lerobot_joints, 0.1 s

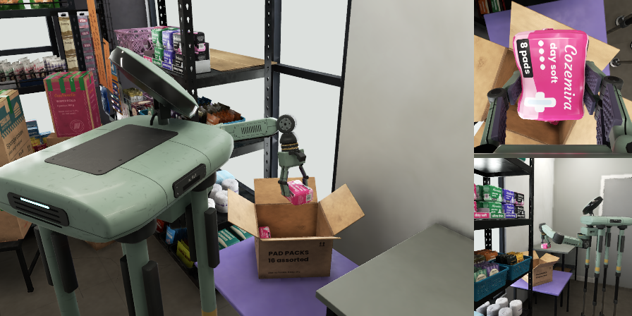R joints -35 101 73 107 59 91 51, 607 -216 954, -19 -25 -95, -78 62 0, 73. Torso joints 602. Base. Camera -613 -627 1641, 81 43 -40, 46 -89 -2
{"j1.pos": -34.9, "j2.pos": 101.3, "j3.pos": 73.2, "j4.pos": 106.7, "j5.pos": 59.4, "j6.pos": 91.2, "j7.pos": 51.5, "grip.pos": 61, "t1.pos": 601.7, "forward.pos": 0.0, "left.pos": 0.0, "turn_left.pos": 0.0}

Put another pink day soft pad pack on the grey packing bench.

{"j1.pos": -34.0, "j2.pos": 102.6, "j3.pos": 72.6, "j4.pos": 111.8, "j5.pos": 60.7, "j6.pos": 86.2, "j7.pos": 36.4, "grip.pos": 60, "t1.pos": 601.5, "forward.pos": 0.0, "left.pos": 0.1, "turn_left.pos": 0.0}
